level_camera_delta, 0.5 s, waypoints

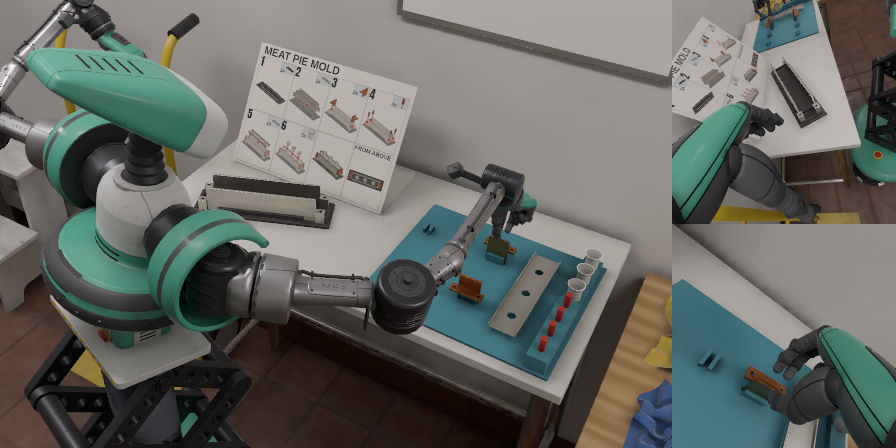R 361 1015 1242, 0 100 0, 54 0 84, 20, tips 15 29 124, 24 65 125, 6 64 126, -10 40 66, -22 39 59. L -458 876 1540, -5 97 -24, -98 0 21, 96, tips 15 12 123, 21 -106 124, 4 -106 125, -13 -107 122, -28 -104 102. Base. Camera 1105, 1 63 78, 100 -2 0

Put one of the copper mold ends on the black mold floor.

R501533501500499500501t500500500i500500500m500499499r500500500l501500500 L500500500 B500500500
